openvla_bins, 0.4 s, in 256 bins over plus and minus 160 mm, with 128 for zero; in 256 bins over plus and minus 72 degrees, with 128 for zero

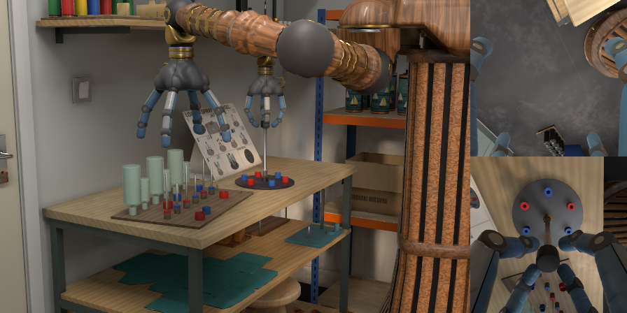R 114 -127 2340, 0 98 17, 5 17 -98, 44, tips 0 -32 178, 32 0 179, 0 32 179, -32 0 179. L -127 -55 1507, 0 98 18, 27 -18 95, 195, tips 0 110 179, 110 0 179, 0 -110 179, -110 0 179. Base. Camera 1357, 0 -98 -18

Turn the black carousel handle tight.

128 128 128 128 57 115 59 128 128 128 128 128 128 128 128 128 128 128 128 128 128 128 128 128 128 255 128 128 128 128 128 128 128 128 128 128 128 128 128 128 128
